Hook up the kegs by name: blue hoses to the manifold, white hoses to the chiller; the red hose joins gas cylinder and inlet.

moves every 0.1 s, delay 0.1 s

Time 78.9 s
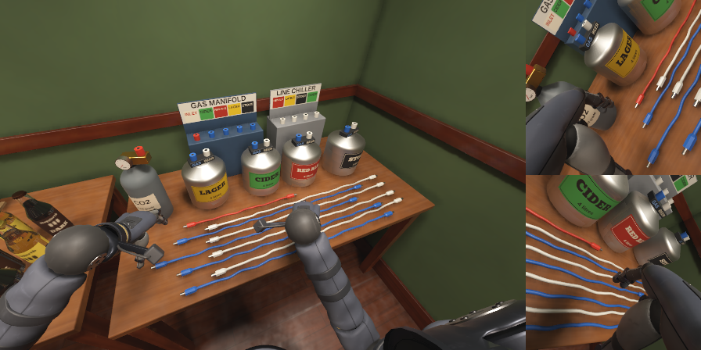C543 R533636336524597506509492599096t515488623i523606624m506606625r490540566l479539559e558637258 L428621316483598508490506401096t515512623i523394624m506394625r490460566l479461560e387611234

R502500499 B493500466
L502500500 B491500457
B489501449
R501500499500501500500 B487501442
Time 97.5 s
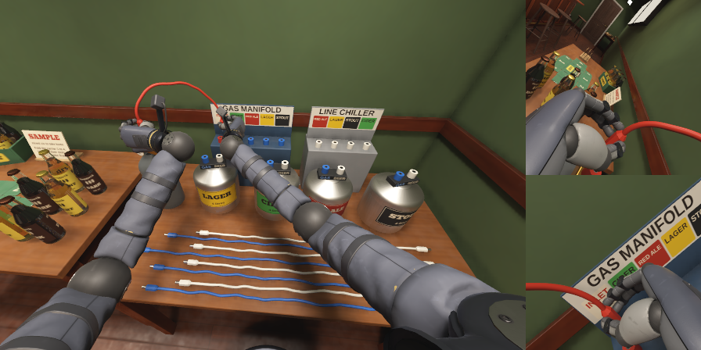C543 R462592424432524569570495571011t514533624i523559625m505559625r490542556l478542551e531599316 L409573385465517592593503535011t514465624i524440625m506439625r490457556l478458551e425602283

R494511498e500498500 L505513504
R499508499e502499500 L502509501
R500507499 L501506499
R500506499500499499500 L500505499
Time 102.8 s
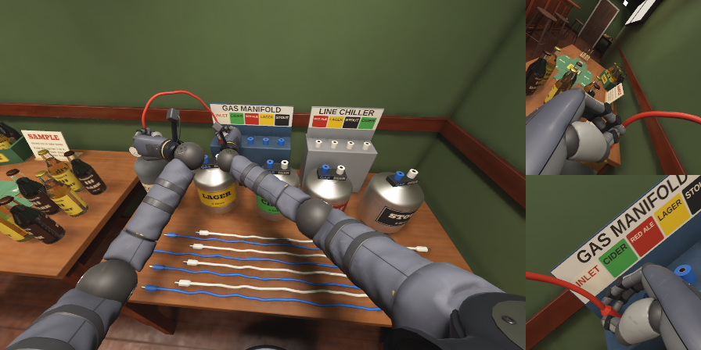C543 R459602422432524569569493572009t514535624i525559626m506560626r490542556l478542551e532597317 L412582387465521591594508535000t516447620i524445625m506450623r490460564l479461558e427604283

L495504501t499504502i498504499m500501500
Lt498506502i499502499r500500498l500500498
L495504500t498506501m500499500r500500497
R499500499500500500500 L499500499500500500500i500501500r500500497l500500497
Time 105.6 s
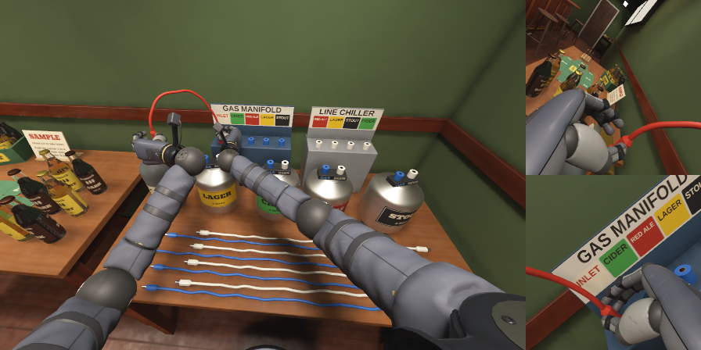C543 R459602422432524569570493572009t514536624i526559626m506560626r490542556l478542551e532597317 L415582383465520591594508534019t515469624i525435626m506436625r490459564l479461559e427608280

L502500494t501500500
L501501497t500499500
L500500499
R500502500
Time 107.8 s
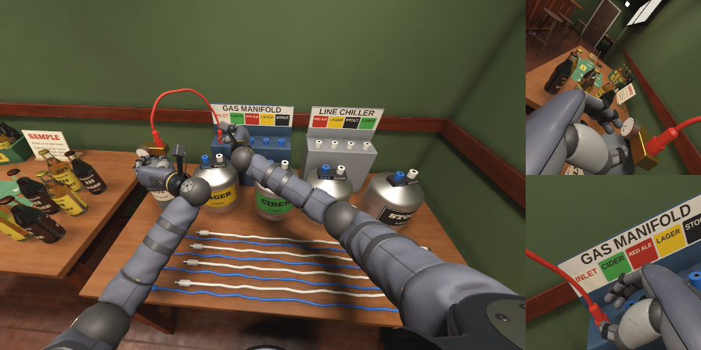C543 R467599411429540558555479581024t515527624i524566625m506566625r490541564l479539560e552601318 L419596367465520591594508534023t515472624i524434626m507434625r490460566l479461560e424619267

R511501476500491488500r500499501 L497543480499511504500e477515461
R511502476500492488500 L495541480498514505500
R510502476500491488500 L496538480496516506500
R510504475499491488500e527490500 L497536478495516507500
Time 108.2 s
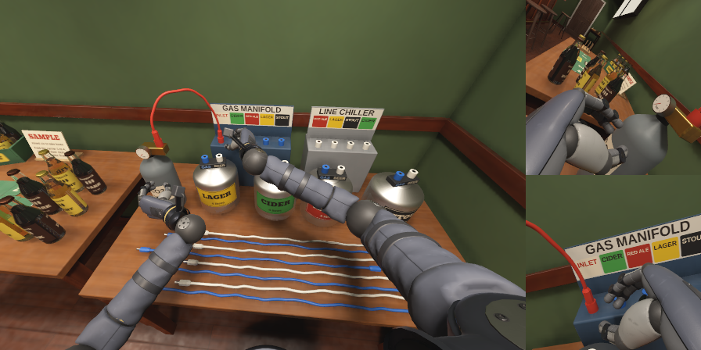C543 R471600402431552550541471586024t515527624i524566625m506566625r490540566l479539560e565600318 L418614359474520595596512524023t515472624i524434626m507434625r490460566l479461560e416625250

R511504474500491488500e526489500 L498535476495515506500
R511504474500491488500e524490499 L498532475493515506500
R510505474500491488500e522490499 L498529474491515507500
R509505475500491488500e521489499 L498525473490514507500
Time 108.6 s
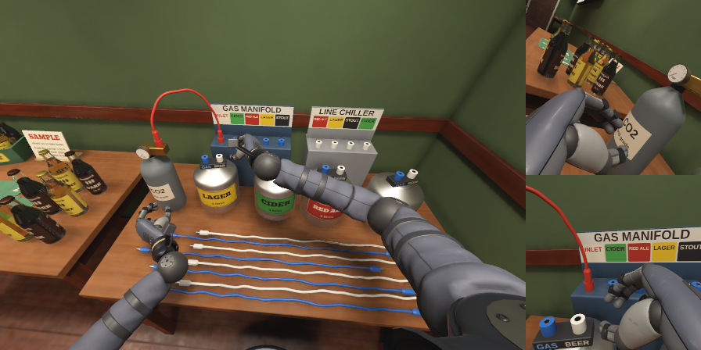C543 R476602390436564542524465591024t515527624i524566625m506566625r490540566l479539560e576596318 L418630350495526596598522499023t515472624i524434626m507434625r490460566l479461560e403624233

R509506474500491488500e519490498 L499522473489512506500
R509506474500491489500e518489498 L500516472488511506500
R510506474499491489500 L501512472486510507500
R510506474499491488500 L502507472485509507500
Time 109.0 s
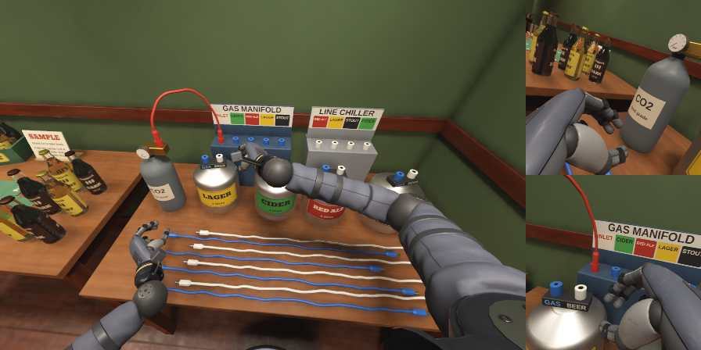C543 R481605378443575534505462592024t515527624i524566625m506566625r490540566l479539560e585592317 L418641338511541591592529476023t515472624i524434626m507434625r490460566l479461560e391617221

R509506474500491488500 L503502473485508507500e478477489
R508506474500491489500 L503497474484506507500
R508507474500491489500 L504493475483504507500
R508507474500490489500 L505489477483503507500
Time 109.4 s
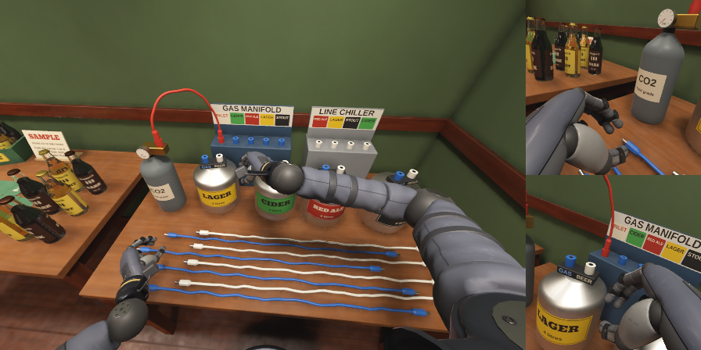C543 R486608365455585526483463592024t515527624i524566625m506566625r490540566l479539560e591587316 L419644323516564575584531456023t515472624i524434626m507434625r490460566l479461560e382608216

R509507475500490488500 L505486478483503507500
R509507475500491488500e509488500 L505484479483502507500
R508507475499491489500 L505483481483501508500
R508507476499490489500 L505481483483500508500
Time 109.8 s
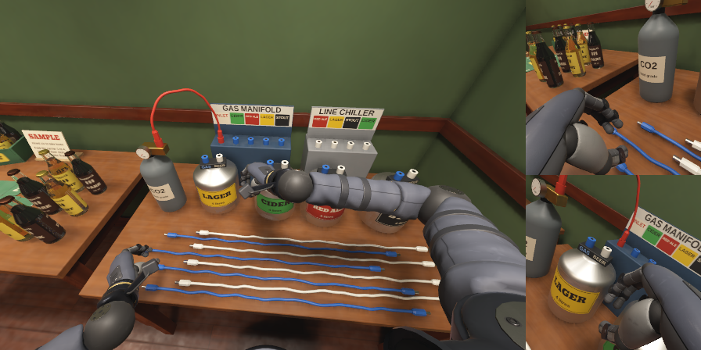C543 R489611355465591521466467588024t515527624i524566625m506566625r490540566l479539560e596583315 L421640314512581558580528446023t515472624i524434626m507434625r490460566l479461560e378602216

R508507477500490488500 L505480484482499507500e501500523
R508507477500490488500 L506480485482499507500
R507506479500491489500 L505481488484499507500
R505505485500493492500 L504486492488499506500
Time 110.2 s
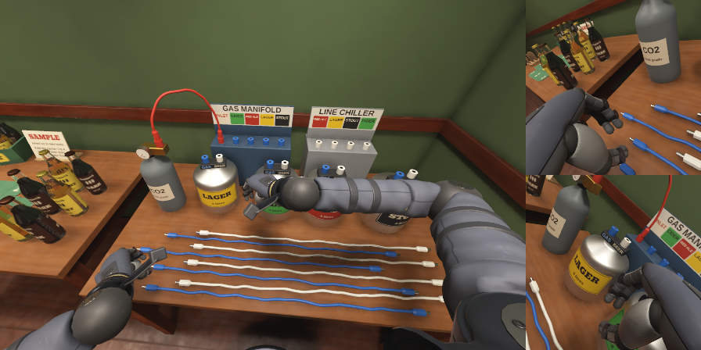C543 R494615343481597517447475581024t515527624i524566625m506566625r490540566l479539560e598580315 L423631304500595532577520439023t515472624i524434626m507434625r490460566l479461560e378602225

R503503491500496496500 L502491496493499504500
R502501494499497497500 L503494499495500502500e499493519
R501501495499497497500 L503495499495500501500e490476526
R501502495500497497500 L502495499496499502500e486464530
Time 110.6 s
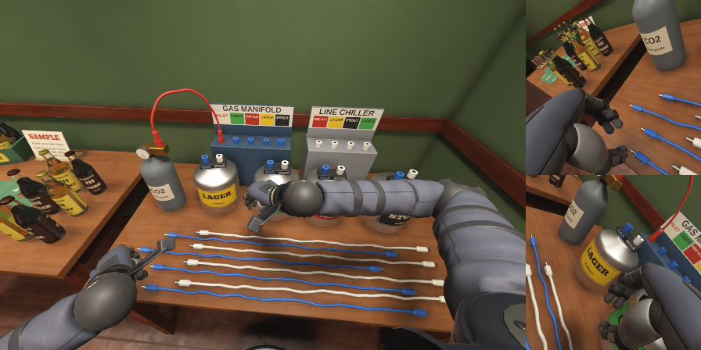C543 R496617338488598515439481577024t515527624i524566625m506566625r490540566l479539560e598579315 L424626301494598519576516437023t515472624i524434626m507434625r490460566l479461560e380602234

R502502495500498497500 L504495500496500502500e486454534
R502501494500498497500 L501495498495499502500e488445535
R503503491500495495500 L499492495491498504500e494443537
R504504488500492492500 L500489495487498506500e503442541
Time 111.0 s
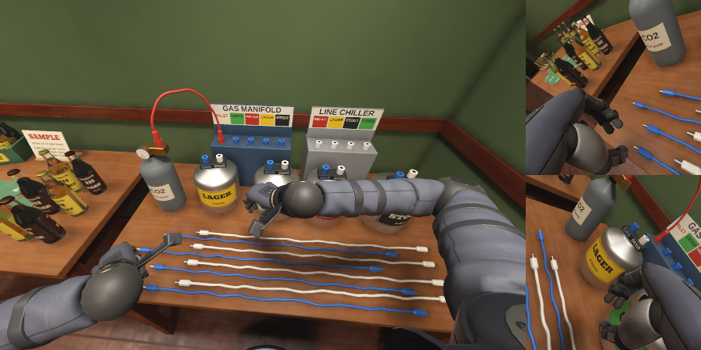C543 R497617336492599515435484574024t515527624i524566625m506566625r490540566l479539560e598578316 L425625300491599512576515437023t515472624i524434626m507434625r490460566l479461560e374583248

R504504488500492491500 L502489497486498506500e510446539
R504503490500493492500 L502492499487498506500e512461530
R503503493500494493500 L502495500489498505500e510477521
R502502495500496495500 L501497500493499503500e508486513
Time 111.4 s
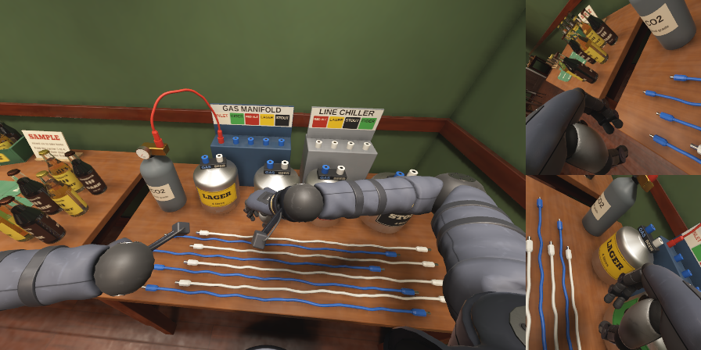C543 R499619331502599515425492566024t515527624i524566625m506566625r490540566l479539560e597576317 L425621297482598493577510437023t515472624i524434626m507434625r490460566l479461560e377562264

R501501497 L500499500496500501500
R500500498
hold
hold
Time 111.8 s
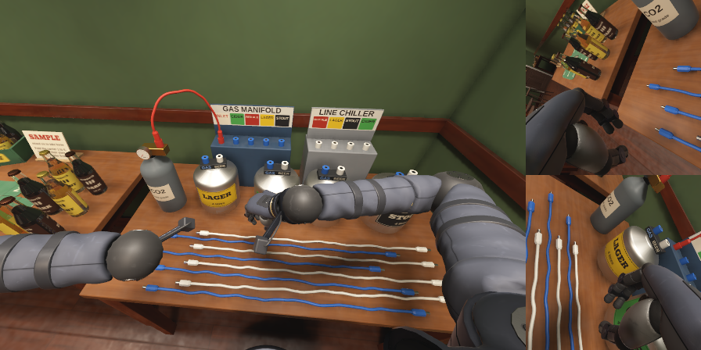C543 R500620329506599515423495563024t515527624i524566625m506566625r490540566l479539560e597576317 L425620297480597486577507437023t515472624i524434626m507434625r490460566l479461560e379558267

B500500499
B500500495
B500500486
B500500475
B500500465
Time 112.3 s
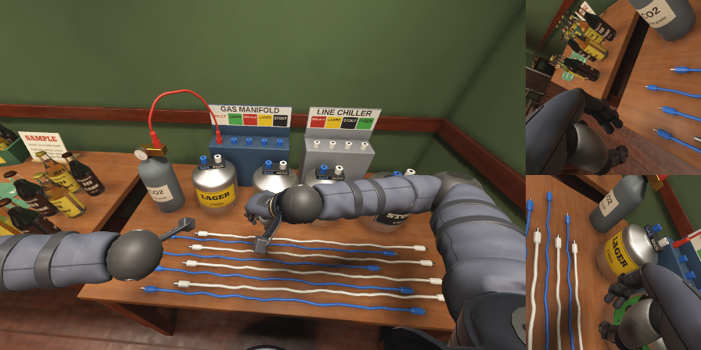C543 R500620329506599515423495563024t515527624i524566625m506566625r490540566l479539560e597576317 L425621297480597486577507437023t515472624i524434626m507434625r490460566l479461560e380558268

R502500500 L502499501 B500500457
B500500449
B500500441
B500500435
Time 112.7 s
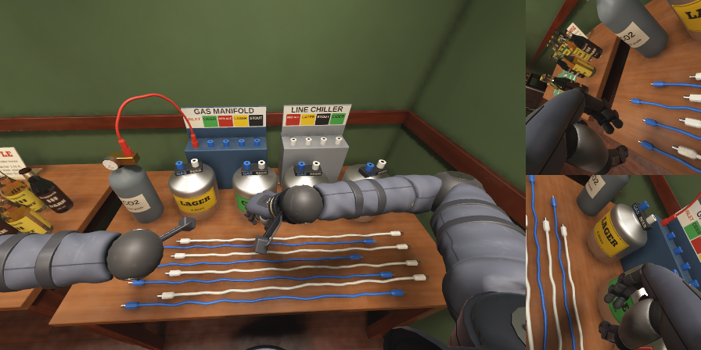C543 R500620329506599515423495564024t515527624i524566625m506566625r490540566l479539560e597576317 L425620297480597486577507437023t515472624i524434626m507434625r490460566l479461560e379558267

R501500500 L501500500 B500500430
B500500426
B500500422
B500500420
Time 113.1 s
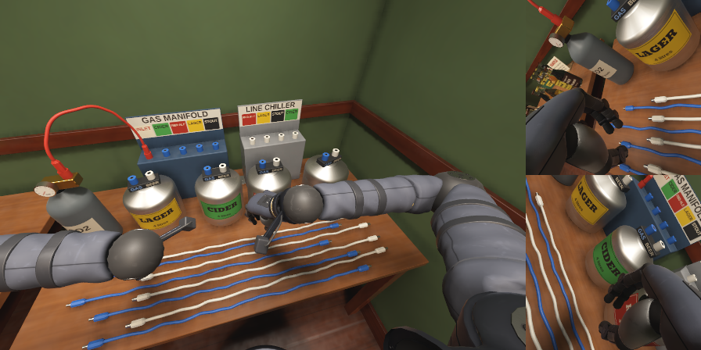C543 R500620329506599515423495564024t515527624i524566625m506566625r490540566l479539560e597576317 L426620298480597486577507437023t515472624i524434626m507434625r490460566l479461560e379558267

B500500420
B500500421
B500500423
B500500426
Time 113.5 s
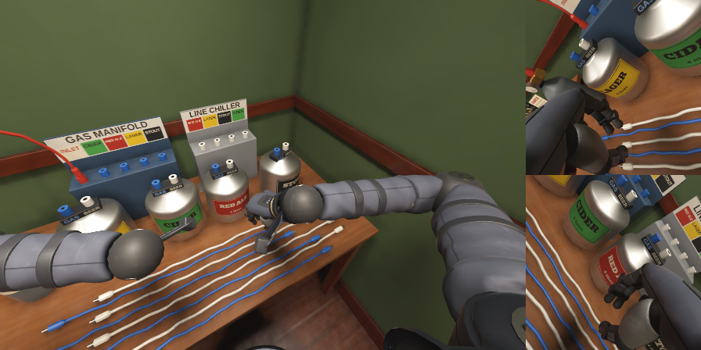C543 R500620329506599515423495563024t515527624i524566625m506566625r490540566l479539560e597576317 L426620298480597486577507437023t515472624i524434626m507434625r490460566l479461560e379559267

B500500431
B500500436
B500500443
B500500451
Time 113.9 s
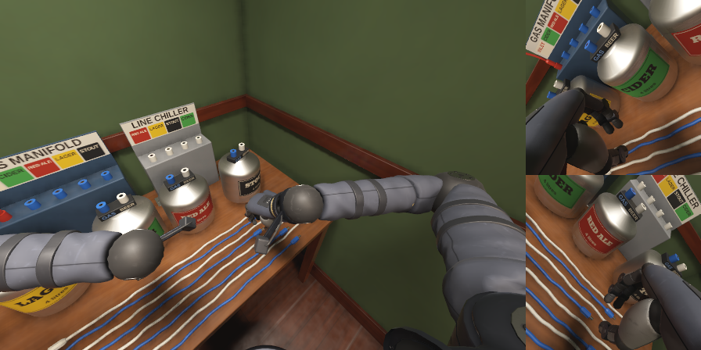C543 R500620329506599515423495563024t515527624i524566625m506566625r490540566l479539560e597576317 L425620298480597486577507437023t515472624i524434626m507434625r490460566l479461560e379559267

B500500460
B500500469
R499500500 L499500499 B500500478
B500500488
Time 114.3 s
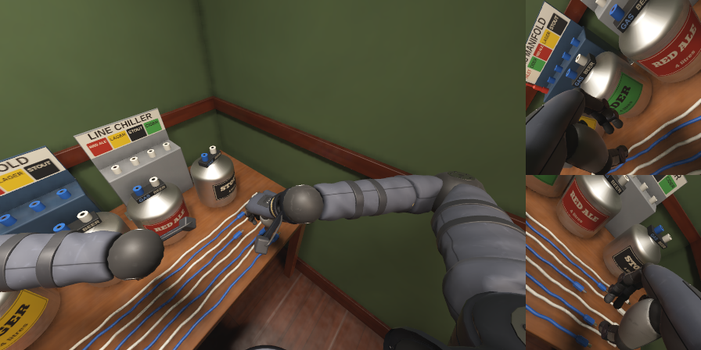C543 R500620329506599515423495563024t515527624i524566625m506566625r490540566l479539560e597576317 L425620298480597486577507437023t515472624i524434626m507434625r490460566l479461560e379559267

R498500499 L499500499
hold
hold
hold
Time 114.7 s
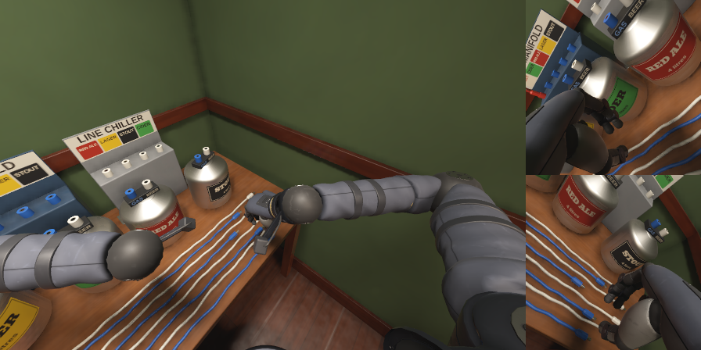C543 R500620329506599515423495563024t515527624i524566625m506566625r490540566l479539560e596576317 L425620297480597486577507437023t515472624i524434626m507434625r490460566l479461560e379559267

L500500500
hold
hold
R499502504 L499506496e499497500
R498505510 L497513492e499493500
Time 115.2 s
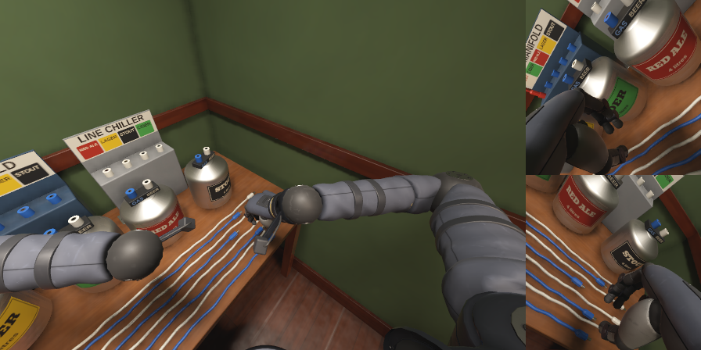C543 R500620329506599515423495563024t515527624i524566625m506566625r490540566l479539560e596576318 L425621297480597486577507437023t515472624i524434626m507434625r490460566l479461560e379559267

R497509519 L494522485e501493500
R496512526499500499500 L491531479e496503495
R495515531 L488536473e494516489
R494515533 L484538470e489522481
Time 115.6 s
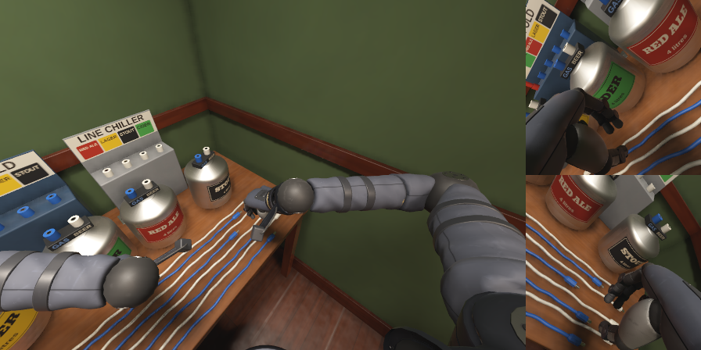C543 R498625339507599514423496564024t515527624i524566625m506566625r490540566l479539560e595577318 L422632290480597486577507437023t515472624i524434626m507434625r490460566l479461560e378557266

R494516533 L481536469e486522474
R494516533 L480533468
R495515533 L478530467500500502500e487519468
R495515533 L476528467500500505500e488525462
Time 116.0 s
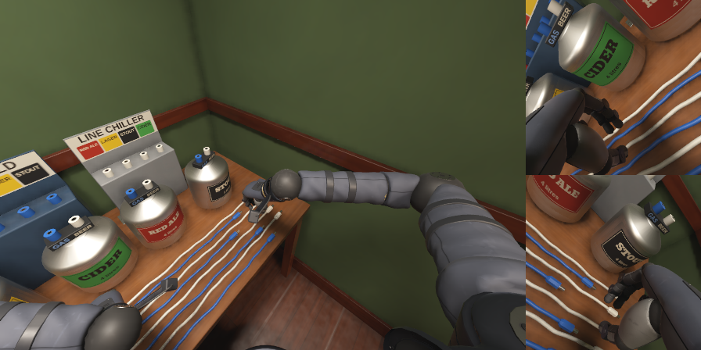C543 R496631352507599514423497563024t515527624i524566625m506566625r490540566l479539560e592578320 L415646278480597486577507437023t515472624i524434626m507434625r490460566l479461560e373567256

R495515533 L472524466501500507500e489525453
R495515533 L469520466501500508500e489518448
R495515533 L466515467501500507500e490507445
R495515533 L464509468500500506500e491496442
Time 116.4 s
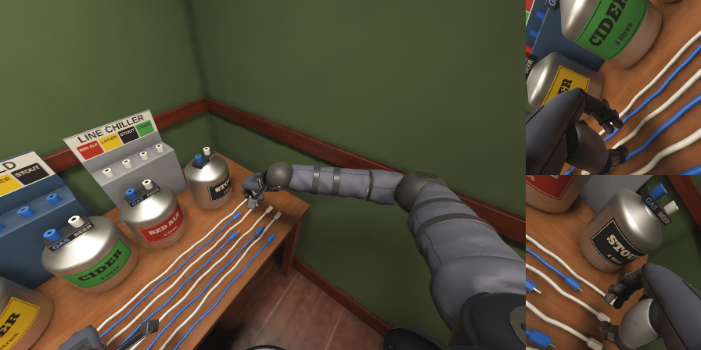C543 R493639368507599514423497563024t515527624i524566625m506566625r490540566l479539560e586580322 L401658261469594486576516437023t515472624i524434626m507434625r490460566l479461560e368576237

R495515534 L461502471e493482438
R495515534501500500500 L458497473501499501500e496471435
R495515533 L456491476501499498500
R496515531501500501500 L456487480500499494500
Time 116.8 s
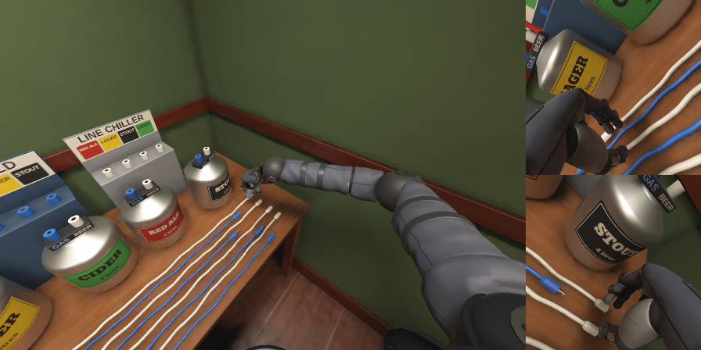C543 R491645381507599514423497563024t515527624i524566625m506566625r490540566l479539560e577582324 L386658250466593486576519437023t515472624i524434626m507434625r490460566l479461560e365569210

R497515527 L462487487500499491500
R497515521501500501500 L470490492500499490500
R498512513 L480496496500499493500
R499509506 L489501498
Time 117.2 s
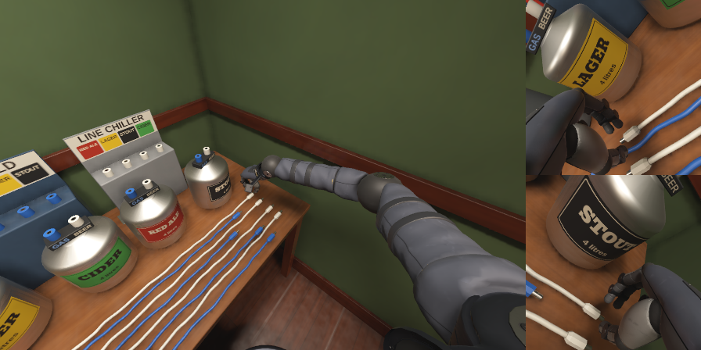C543 R489652394506599515423495563024t515527624i524566625m506566625r490540566l479539560e568584326 L368653243478596485579509439023t515472624i524434626m507434625r490460566l479461560e370551188

R500505502501500500500 L495502499
hold
hold
L501500500
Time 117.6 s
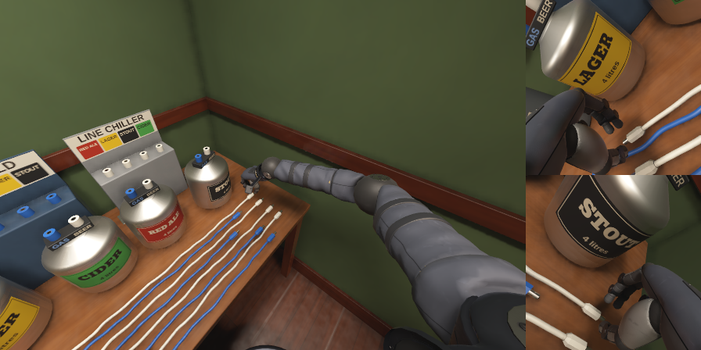C543 R489654395506599515423495563024t515527624i524566625m506566625r490540566l479539560e566585326 L366654242479597485579508439023t515472624i524434626m507434625r490460566l479461560e371549185

hold
hold
hold
Le502503493
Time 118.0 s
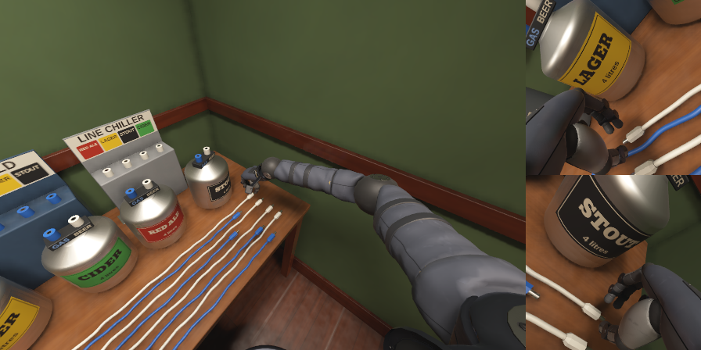C543 R489654395506599515423495563024t515527624i524566625m506566625r490540566l479539560e566585325 L366654243479597485579508439023t515472624i524434626m507434625r490460566l479461560e371550186

Le504507490
Le505508487
Le505508488
Le505508488
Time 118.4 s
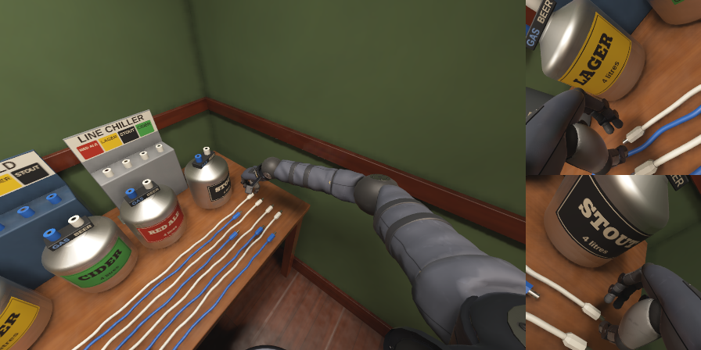C543 R489654395506599515423495563024t515527624i524566625m506566625r490540566l479539560e566585326 L366654243479597485579508439023t515472624i524434626m507434625r490460566l479461560e372552182

Re500499500 Le506508488
Re500500500 Le507509487
Le509511486
Le510513485
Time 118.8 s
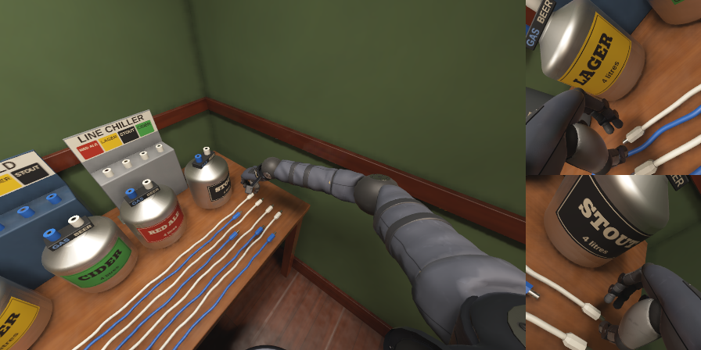C543 R489654395506599515423495563024t515527624i524566625m506566625r490540566l479539560e566585325 L366654243479597485579508439023t515472624i524434626m507434625r490460566l479461560e375556177

Le512515483
Le512515485
hold
hold
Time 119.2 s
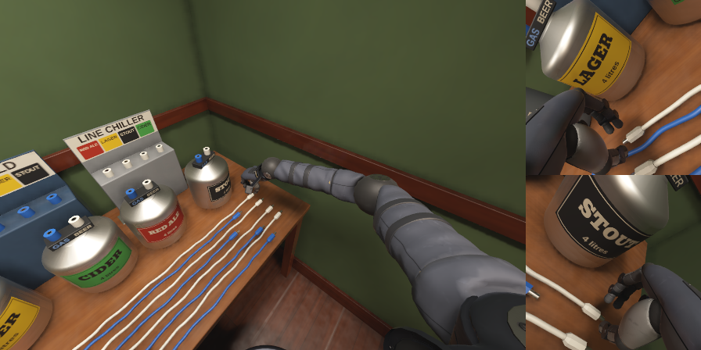C543 R489654395506599515423495563024t515527624i524566625m506566625r490540566l479539560e566586326 L366654243479597485579508439023t515472624i524434626m507434625r490460566l479461560e380562170

hold
hold
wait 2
L499499501
L497496502499500501500e496495504
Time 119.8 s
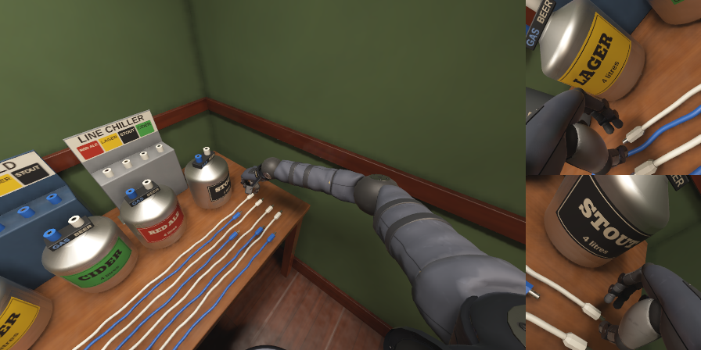C543 R489654395506599515423495563024t515527624i524566625m506566625r490540566l479539560e566586326 L366654243479597485579508439023t515472624i524434626m507434625r490460566l479461560e380563170

L495493505498500503500e490491512
L495491509498500504500e486489519
L496491513498500504500e483488524
L500492517499501504500e482490531
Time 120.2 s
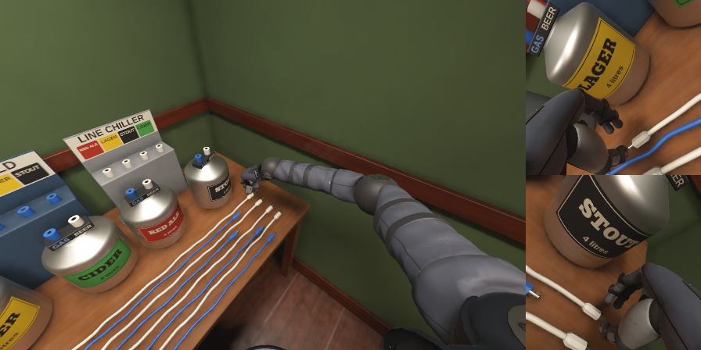C543 R489654395506599515423495563024t515527624i524566625m506566625r490540566l479539560e566586326 L364651245476596483578509439023t515472624i524434626m507434625r490460566l479461560e376559175

Re500500500 L505494522499501503500e482493536
L512497525500501502500e482499540
L520502525500501500500e485506539
L525505524501500498500e489510538
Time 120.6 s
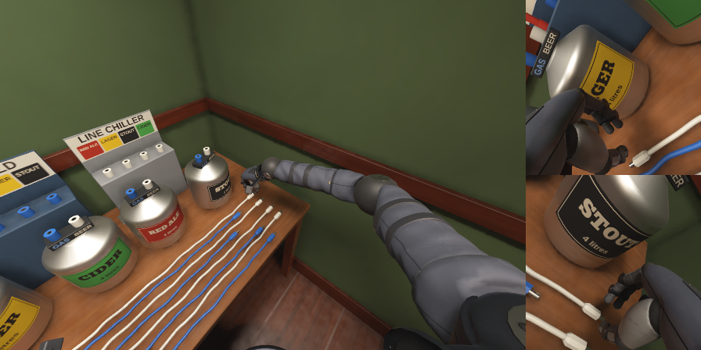C543 R489654395506599515423495563024t515527624i524566625m506566625r490540566l479539560e566586326 L366649254471594483577512438023t515472624i524434626m507434625r490460566l479461560e369557190

L528507521501500497500e492513536
Re501501499 L529508518502500496500e495517530
L527508514502499496500e499519523
L525509509501499496500
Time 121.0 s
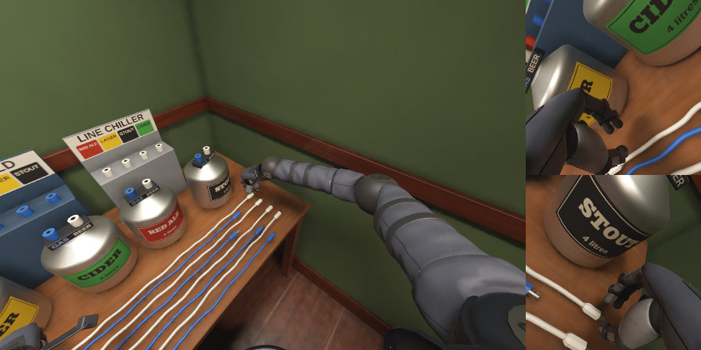C543 R489653395506599515423495563024t515527624i524566625m506566625r490540566l479539560e566585325 L376650262474595484577511437023t515472624i524434626m507434625r490460566l479461560e365561204

L516506505501499497500
L507502503
hold
hold
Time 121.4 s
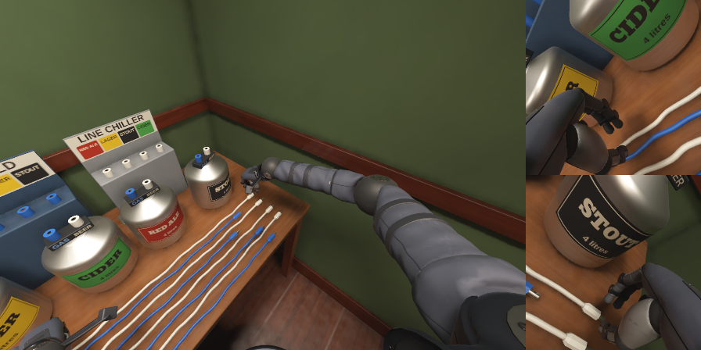C543 R489654395506599515423495563024t515527624i524566625m506566625r490540566l479539560e566586325 L385654266479597486579508439023t515472624i524434626m507434625r490460566l479461560e365567210

hold
hold
Le501503496
Le502506492
Le503508492
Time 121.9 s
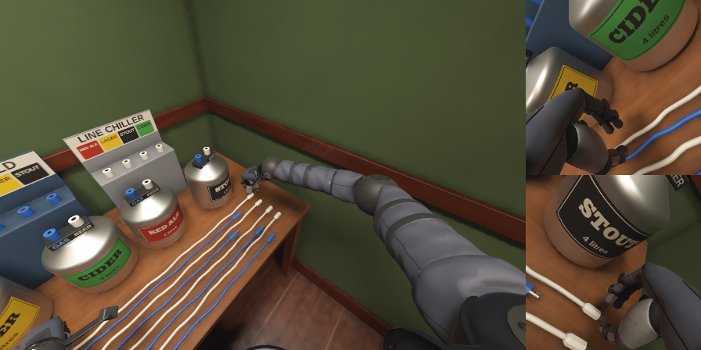C543 R489654395506599515423495563024t515527624i524566625m506566625r490540566l479539560e566586325 L385654266479597486579508439023t515472624i524434626m507434625r490460566l479461560e365568210

hold
Le502505494
Le502506492
R500500500 Le502506492
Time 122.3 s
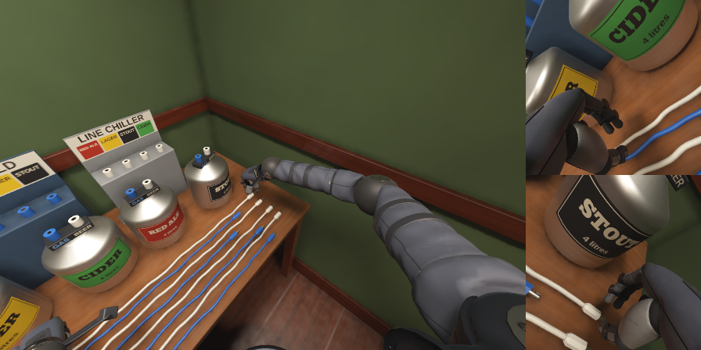C543 R489654395506599515423495563024t515527624i524566625m506566625r490540566l479539560e566586325 L385654266479597486579508439023t515472624i524434626m507434625r490460566l479461560e366570207

Le502506493
Le503507493
Le503507492
Le504508492
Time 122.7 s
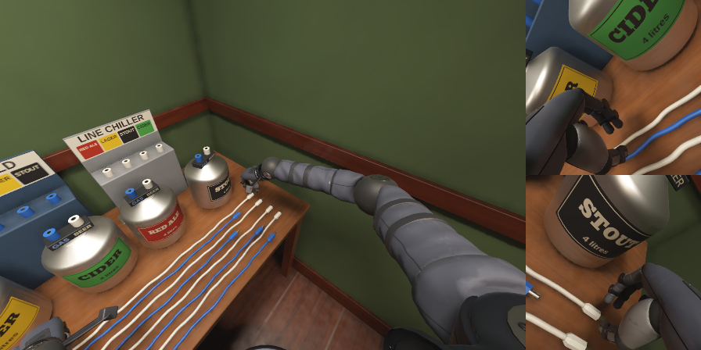C543 R489654395506599515423495563024t515527624i524566625m506566625r490540566l479539560e566586325 L385654266479597486579508439023t515472624i524434626m507434625r490460566l479461560e367573203

Le504508492
Le505510490
Le505510489
Le506511489
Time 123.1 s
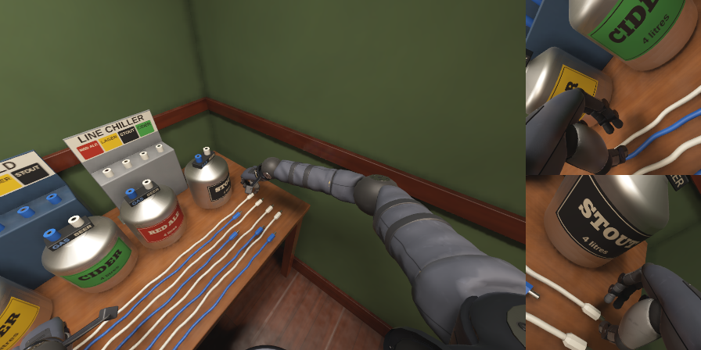C543 R489654395506599515423495563024t515527624i524566625m506566625r490540566l479539560e566586325 L385654266479597486579508439023t515472624i524434626m507434625r490460566l479461560e369577199

Le508514487
Le511518485
L501500500e513520483
Le517523482
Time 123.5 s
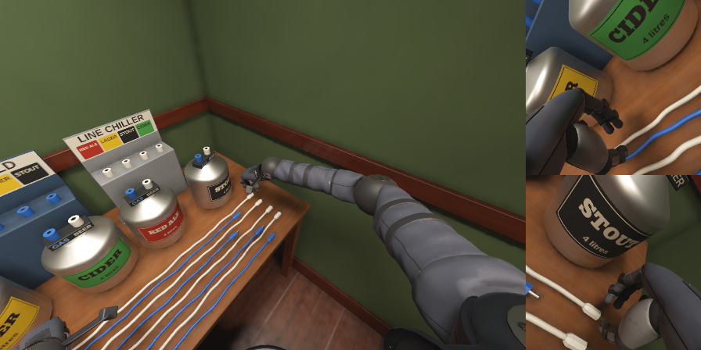C543 R489654395506599515423495563024t515527624i524566625m506566625r490540566l479539560e566586325 L385654266479597486579508439023t515472624i524434626m507434625r490460566l479461560e372582194

Le520526480
Le524528480
L500500500e528530481
Le532531482
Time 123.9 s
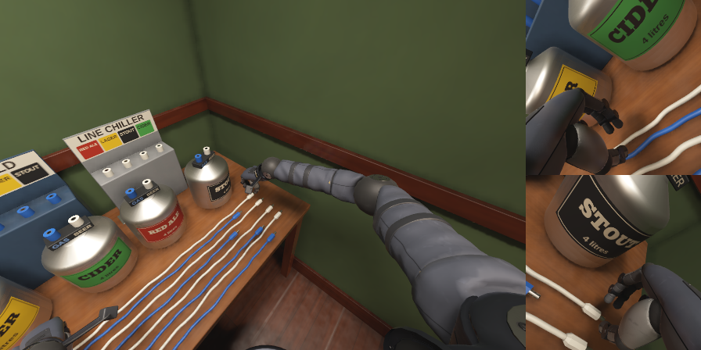C543 R489654395506599515423495563024t515527624i524566625m506566625r490540566l479539560e566586325 L385654266479597486579508439023t515472624i524434626m507434625r490460566l479461560e381593185

Le535531484
Le533528488
hold
L500500500e506505498
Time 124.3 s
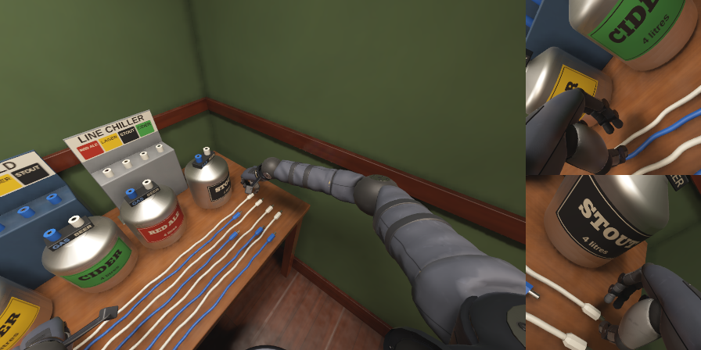C543 R489654395506599515423495563024t515527624i524566625m506566625r490540566l479539560e566586325 L385654266479597486579508439023t515472624i524434626m507434625r490460566l479461560e395607179

Le502501499
hold
hold
L495500493
